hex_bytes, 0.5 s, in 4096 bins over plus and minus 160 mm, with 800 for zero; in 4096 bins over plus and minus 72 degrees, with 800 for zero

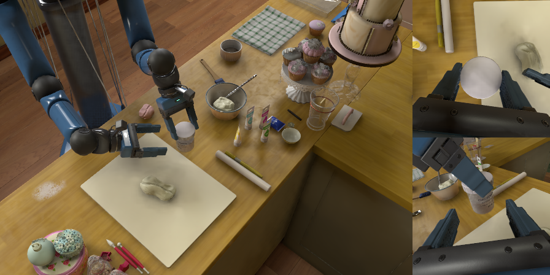R -138 959 742, 92 30 27, 28 0 -96, 81. L -61 941 766, 27 88 -40, -82 0 -57, 64. Camera 1995, 0 79 62, 100 -1 0

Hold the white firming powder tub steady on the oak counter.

8047F4AD28008008002357FD8068018008008006D3
